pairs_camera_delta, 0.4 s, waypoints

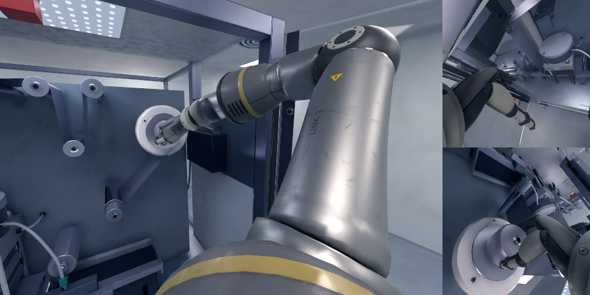R -173 -52 614, -53 -16 83, -64 72 -27, 68, tips 14 0 105, 19 81 105, 3 79 105, -8 36 47, -18 35 42. L -424 -81 60, 0 98 19, 97 4 -23, 81, tips 13 10 103, 18 -89 104, 3 -89 105, -11 -90 102, -24 -88 86. Camera 1551, 0 -98 -18

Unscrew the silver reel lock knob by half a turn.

R: position x=+0 y=+2 z=+0 rotation rx=+7.5 ry=+2.5 rz=-11.9 grip=-15 thumb thumb_x=-7 thumb_y=+47 thumb_z=-10 index index_x=+1 index_y=-26 index_z=+0 middle middle_x=+2 middle_y=-23 middle_z=-4 ring ring_x=+0 ring_y=+0 ring_z=+0 little little_x=+1 little_y=-1 little_z=+1 | L: position x=+0 y=+0 z=+1
